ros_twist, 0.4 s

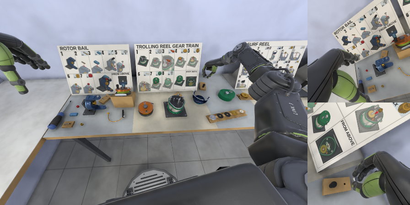R 612 -511 83, 1 0 -100, 87 49 1, 7, tips 15 36 124, 24 59 125, 6 56 125, -10 41 61, -21 40 55. L 416 259 330, 0 0 -100, -100 0 0, 96, tips 15 12 123, 21 -106 124, 4 -106 125, -13 -107 122, -28 -104 102. Base. Camera 98 -18 501, 64 -14 -76, -22 -98 0

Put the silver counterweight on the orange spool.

right_twist: {linear: {x: -0.017, y: 0.063, z: 0.185}, angular: {x: 0.01, y: 0.01, z: -0.23}}
right_gripper: {position: 0.000}
right_thumb: {thumb_x: 0.000, thumb_y: 0.000, thumb_z: 0.000}
right_index: {index_x: 0.000, index_y: 0.000, index_z: 0.000}
right_middle: {middle_x: 0.000, middle_y: 0.000, middle_z: 0.000}
right_ring: {ring_x: 0.000, ring_y: 0.000, ring_z: 0.000}
right_little: {little_x: 0.000, little_y: 0.000, little_z: 0.000}
left_twist: {linear: {x: 0.000, y: 0.000, z: 0.000}, angular: {x: 0.00, y: 0.00, z: 0.00}}
left_gripper: {position: 0.096}
left_thumb: {thumb_x: 0.000, thumb_y: 0.000, thumb_z: 0.000}
left_index: {index_x: 0.000, index_y: 0.000, index_z: 0.000}
left_middle: {middle_x: 0.000, middle_y: 0.000, middle_z: 0.000}
left_ring: {ring_x: 0.000, ring_y: 0.000, ring_z: 0.000}
left_little: {little_x: 0.000, little_y: 0.000, little_z: 0.000}
cmd_vel: {linear: {x: 0.000, y: 0.000}, angular: {z: 0.000}}
